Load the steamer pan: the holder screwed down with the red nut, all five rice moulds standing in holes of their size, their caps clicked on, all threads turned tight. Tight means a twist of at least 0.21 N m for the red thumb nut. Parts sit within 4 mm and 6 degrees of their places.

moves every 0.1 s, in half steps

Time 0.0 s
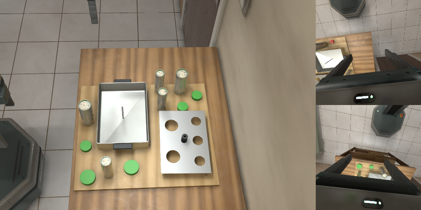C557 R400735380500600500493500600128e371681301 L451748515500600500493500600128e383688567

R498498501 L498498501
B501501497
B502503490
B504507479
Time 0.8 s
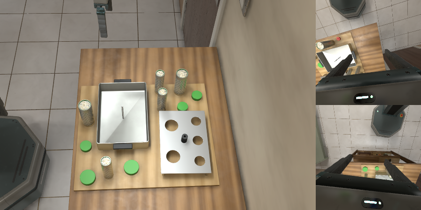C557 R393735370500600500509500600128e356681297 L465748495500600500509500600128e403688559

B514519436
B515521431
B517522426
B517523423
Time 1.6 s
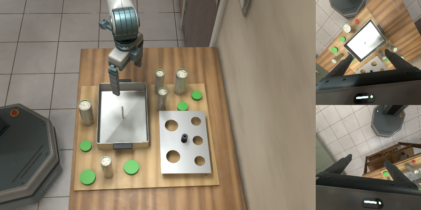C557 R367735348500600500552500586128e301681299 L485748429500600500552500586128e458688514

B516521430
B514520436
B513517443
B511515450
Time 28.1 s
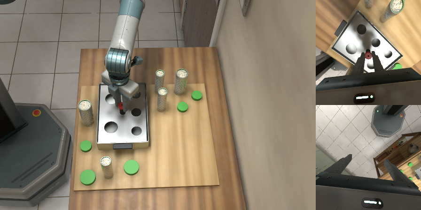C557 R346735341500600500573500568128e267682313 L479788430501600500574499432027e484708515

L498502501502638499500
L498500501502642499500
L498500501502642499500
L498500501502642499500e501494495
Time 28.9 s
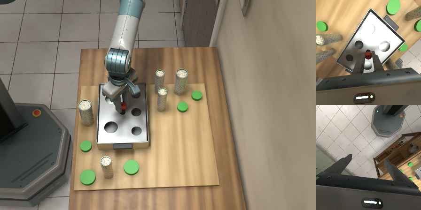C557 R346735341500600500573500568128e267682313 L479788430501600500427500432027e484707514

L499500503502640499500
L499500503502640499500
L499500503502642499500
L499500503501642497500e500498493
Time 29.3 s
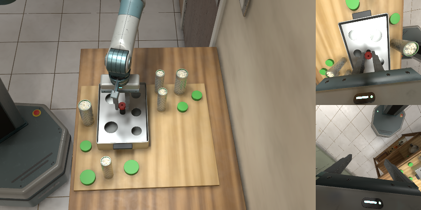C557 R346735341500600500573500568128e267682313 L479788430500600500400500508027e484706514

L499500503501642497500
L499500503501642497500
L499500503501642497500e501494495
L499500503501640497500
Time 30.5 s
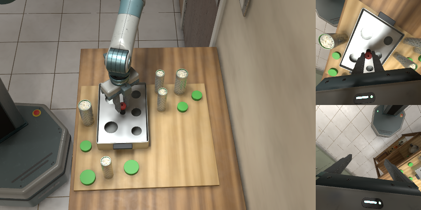C557 R346735341500600500573500568128e267682313 L479788430500600499584500555027e484704514

L498500501503634498500
L498498501502596499500
L498498501502552499511
hold
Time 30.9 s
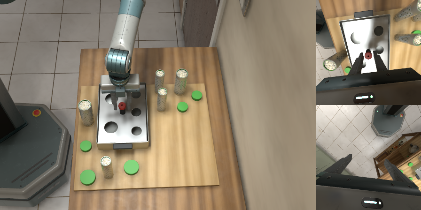C557 R346735341500600500573500568128e267682313 L479788430500600500600500506038e484704514

L498498501
hold
hold
hold
L498498501497454499500e502498499
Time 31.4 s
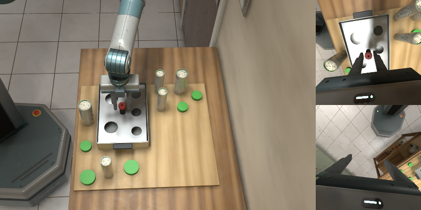C557 R346735341500600500573500568128e267682313 L479788430501600500600499507038e484704513

L498498501497408499500
L498498501498372501500
L498500501498362501500e503502494
L501500502498358501500
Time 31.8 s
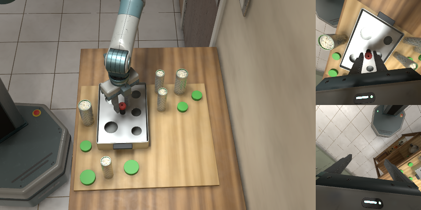C557 R346735341500600500573500568128e267682313 L479788430501600500578500562038e484704514

L500498500500358500500
L498498501498358501500
L498498501498358501500e501504497
L498498501498358501500
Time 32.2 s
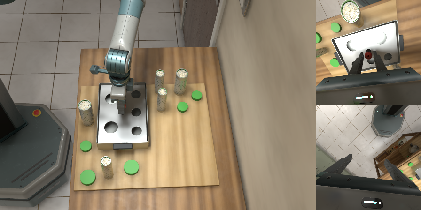C557 R346735341500600500573500568128e267682313 L479788430501600500507500600038e484705514

L498498501498358501500
L498498501500358500500e501500495
L498500501500358500500
L498498501500358500500
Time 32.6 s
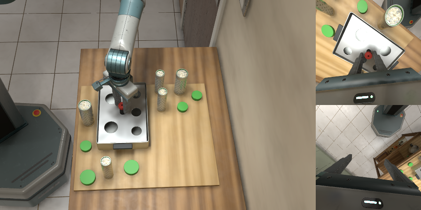C557 R346735341500600500573500568128e267682313 L479788430501600500424500565038e484705514

L497500502497358499500
L498498501497358499500e500504500
L498498501497358499500
L498498501498358501500
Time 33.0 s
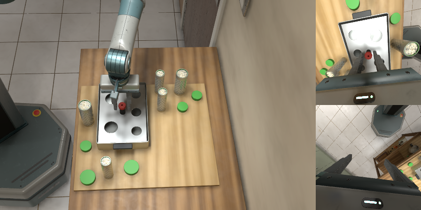C557 R346735341500600500573500568128e267681313 L479788430501600500400501497038e484706514

L499500503498358501500e501502497
L499500503498358501500
L498498501500358500500
L497498502500358500500
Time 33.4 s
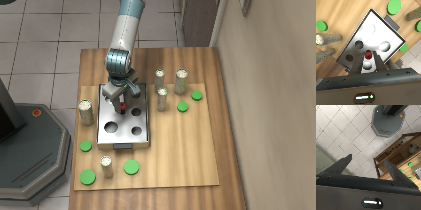C557 R346735341500600500573500568128e267682313 L479788430501600500443500418038e484707514

L498498501500358500500e501500495
L498498501498358501500
L498498501497358499500
L498498501500358500500
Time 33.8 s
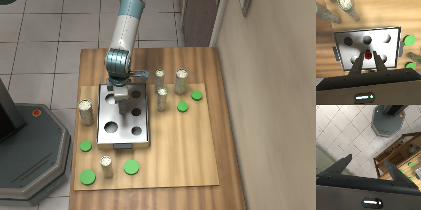C557 R346735341500600500573500568128e267682313 L479789430501600500522499402038e484707514

L499498503500358500500
L498498501498358501500e500502493
L498498501497372499482
L498498501500450500500
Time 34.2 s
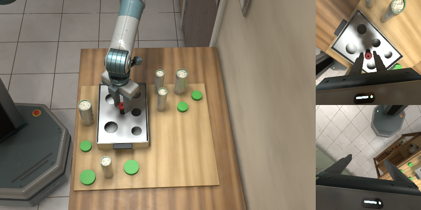C557 R346735341500600500573500568128e267682313 L479789430501600500584499446027e484708514

L498498501500538500500
L498498501502604499500
L498498501502632499500e501492495
L498498501502640499500
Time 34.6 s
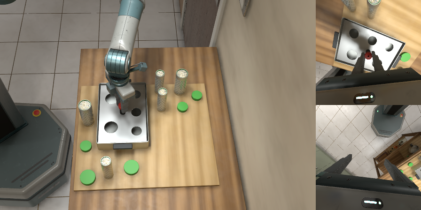C557 R346735341500600500573500568128e267682313 L479789430501600500544499410027e484708514

L498498501502642499500
L498498501502642499500
L498498501502642499500
L499498503502642499500e501492495
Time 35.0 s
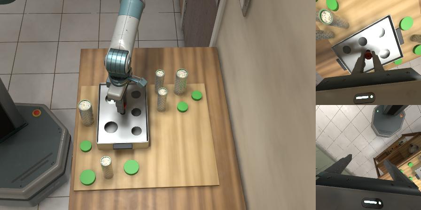C557 R346735341500600500573500568128e267682313 L479789430501600499463500407027e484707514

L499498503502642499500
L499498503502642499500
L499498503502642499500
L499498503502642499500e501498490
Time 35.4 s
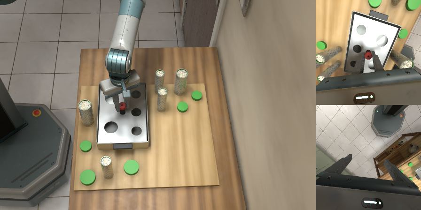C557 R346735341500600500573500568128e267682313 L479789430500600499406500465027e484706514

L499498503501642497500
L499498503501644497500
L499498503501644497500e501492495
L499498503501642497500
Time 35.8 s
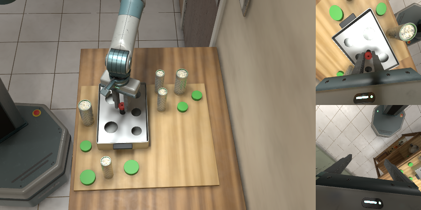C557 R346735341500600500573500568128e267682313 L479789430500600499411500546027e484706514

L499498503501642497500
L499498503501642497500
L499498503501642497500e501494495
L499498503501642497500
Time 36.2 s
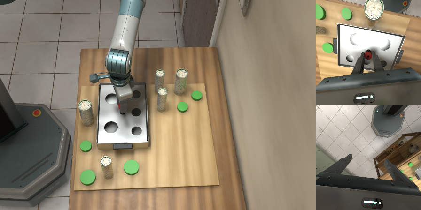C557 R346735341500600500573500568128e267682313 L479789430500600500474500596027e484705514

L499498503501642497500
L499498503501642497500
L498498501501644497500e503494494
L498498501502644499500
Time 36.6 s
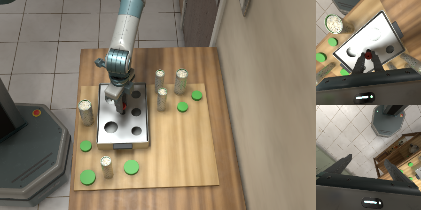C557 R346735341500600500573500568128e267682313 L479789430500600499554500584027e484705514

L498498501502642499500
L499498503502642499500
L499498503501634497500e502496492
L499498503501596497500
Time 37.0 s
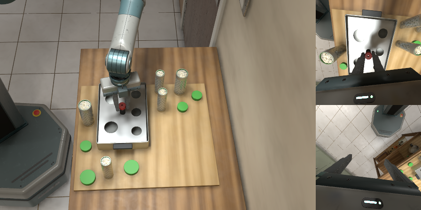C557 R346735341500600500573500568128e267682313 L479789430500600499598500520027e484704514

L499498503501552497511
hold
hold
hold
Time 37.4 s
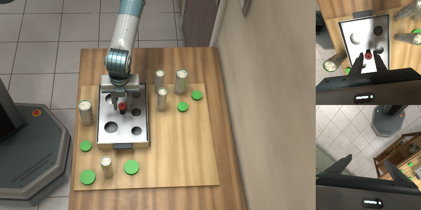C557 R346735341500600500573500568128e267681313 L479789430501600500600499505038e484703514

hold
hold
L497498499500454500500
L498498501500408500500
L498498501500374500500e502504496
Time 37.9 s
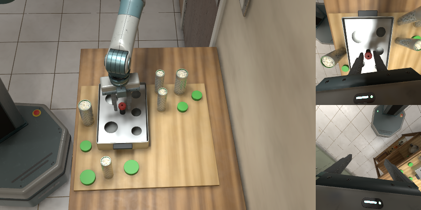C557 R346735341500600500573500568128e267681313 L479789430501600500596499527038e484704514

L498498501498362501500
L498498501498358501500
L498498501498358501500e501502497
L499498503498358501500
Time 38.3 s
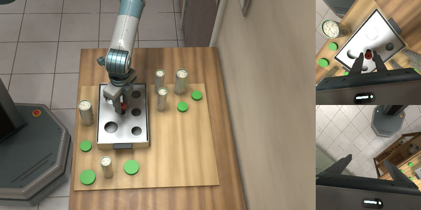C557 R346735341500600500573500568128e267682313 L479789430501600500547500588038e484705514

L498498501498358501500
L498498501500358500500
L498498501500358500500e501502495
L498500501500358500500
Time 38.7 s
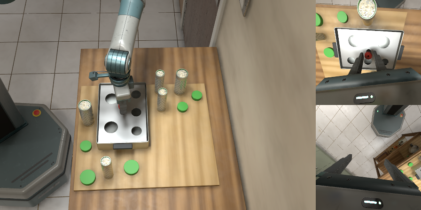C557 R346735341500600500573500568128e267682313 L479789430501600500466500594038e484705514

L498498501497358499500
L498498501497358499500e501500497
L498498501497358499500
L498498501498358501500
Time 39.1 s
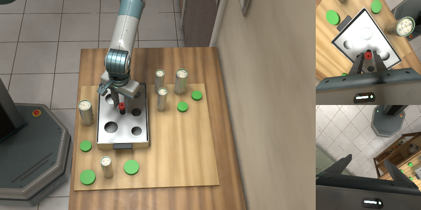C557 R346735341500600500573500568128e267682313 L479789430501600500408501538038e484705514

L497500502498358501500
L498500501498358501500
L498498501498358501500e501500497
L499498503498358501500
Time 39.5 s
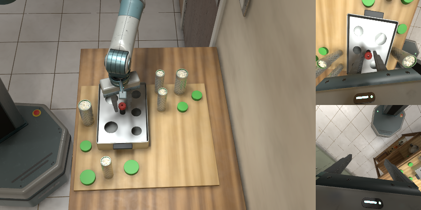C557 R346735341500600500573500568128e267682313 L479789430501600500409500458038e484707514

L499498503500358500500
L498498501500358500500
L498498501500358500500
L498498501500358500500e501506497
